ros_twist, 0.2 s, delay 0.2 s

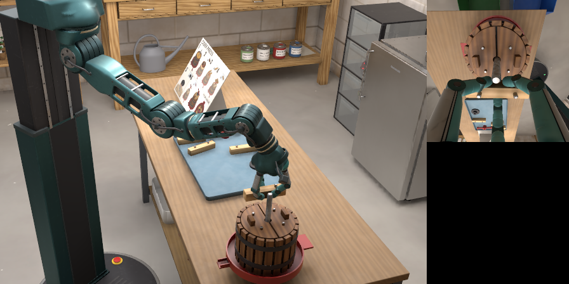R 698 86 270, -7 6 -100, -91 -40 4, 28, tips 0 -20 150, 16 9 150, -24 14 153. Base. Camera 1268 -958 1143, -50 69 -52, 80 60 2

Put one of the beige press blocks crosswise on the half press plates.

twist: {linear: {x: 0.000, y: -0.001, z: -0.046}, angular: {x: 0.00, y: 0.00, z: 0.00}}
gripper: {position: 0.014}
thumb: {thumb_x: 0.000, thumb_y: 0.000, thumb_z: 0.000}
index: {index_x: 0.000, index_y: 0.000, index_z: 0.000}
middle: {middle_x: 0.000, middle_y: 0.000, middle_z: 0.000}
cmd_vel: {linear: {x: 0.000, y: 0.000}, angular: {z: 0.00}}
